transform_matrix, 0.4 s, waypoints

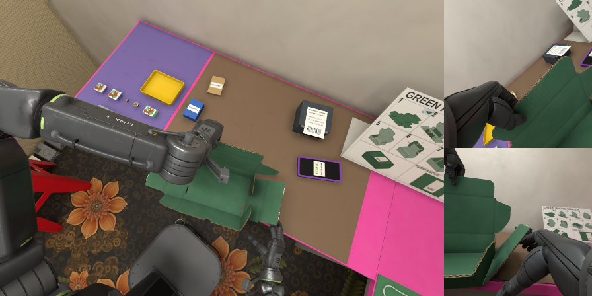R 450 -114 859, 37 69 -63, 89 -7 44, 81, tips 13 -10 103, 18 90 104, 3 89 105, -10 90 102, -24 88 86. L 523 144 1054, 3 1 -100, -96 -29 -3, 0, tips 13 -32 104, 18 -43 106, 3 -42 104, -10 -41 102, -23 -41 91. Base. Camera 390 22 1556, 26 18 -95, 64 -77 2
right matrix: -0.259 0.893 0.367 0.450 0.722 -0.074 0.688 -0.114 0.642 0.443 -0.626 0.859; gripper: 0.081; thumb: 0.013 -0.010 0.103; index: 0.018 0.090 0.104; middle: 0.003 0.089 0.105; ring: -0.010 0.090 0.102; little: -0.024 0.088 0.086
left matrix: 0.289 -0.957 0.032 0.523 -0.957 -0.289 0.007 0.144 0.002 -0.032 -0.999 1.054; gripper: 0.000; thumb: 0.013 -0.032 0.104; index: 0.018 -0.043 0.106; middle: 0.003 -0.042 0.104; ring: -0.010 -0.041 0.102; little: -0.023 -0.041 0.091
base: 0.000 0.000 0.000

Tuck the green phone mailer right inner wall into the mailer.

right matrix: -0.414 0.794 0.445 0.440 0.701 -0.034 0.712 -0.080 0.581 0.607 -0.543 0.873; thumb: 0.012 -0.010 0.103; index: 0.018 0.089 0.104; middle: 0.004 0.090 0.105; little: -0.024 0.087 0.086
left matrix: 0.289 -0.957 0.028 0.518 -0.957 -0.289 0.007 0.142 0.001 -0.029 -1.000 1.052; thumb: 0.014 -0.046 0.099; index: 0.016 -0.032 0.101; middle: 0.004 -0.040 0.103; ring: -0.010 -0.040 0.102; little: -0.023 -0.041 0.092
